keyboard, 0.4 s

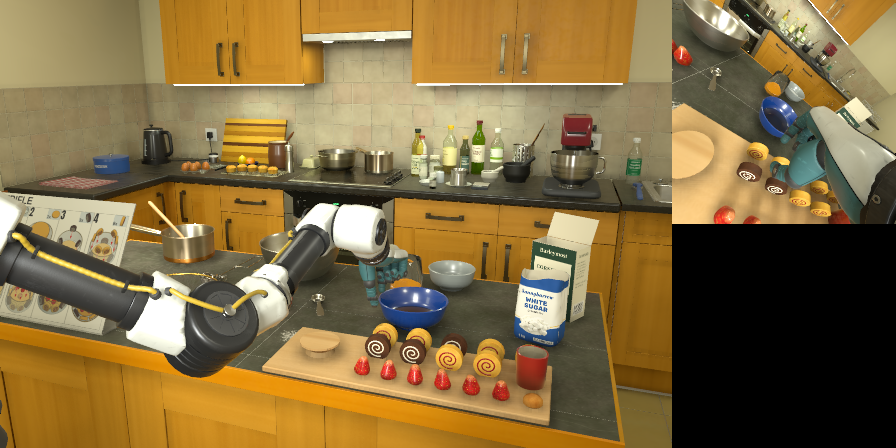R 77 412 1041, 8 97 21, 35 -23 91, 19, tips 15 23 124, 15 71 125, 6 44 75, -10 40 66, -21 39 60. Base. Camera 557, 0 25 97, 100 1 0

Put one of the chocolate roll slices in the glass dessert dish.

> d3 f70 w2 q1
